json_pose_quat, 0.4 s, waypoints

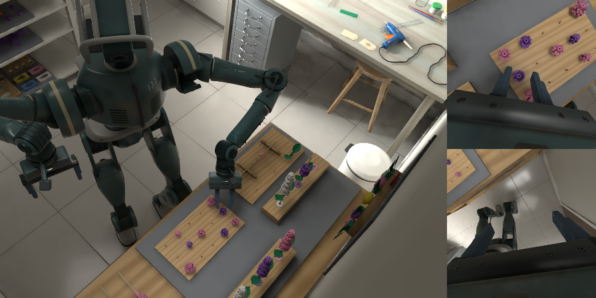R 313 -314 385, 0 0 -100, 0 -100 0, 110. L 465 155 87, 47 -25 -85, -47 -88 0, 36. Base. Camera 980 -279 1369, -46 35 -82, 51 85 8
{"right": {"position": [0.313, -0.314, 0.385], "rotation": [0.000, 1.000, 0.000, 0.000], "gripper": 0.110}, "left": {"position": [0.465, 0.155, 0.087], "rotation": [0.067, 0.933, -0.231, 0.269], "gripper": 0.036}, "base": [0.000, 0.000, 0.000]}

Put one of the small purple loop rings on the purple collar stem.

{"left": {"position": [0.466, 0.156, 0.038]}}
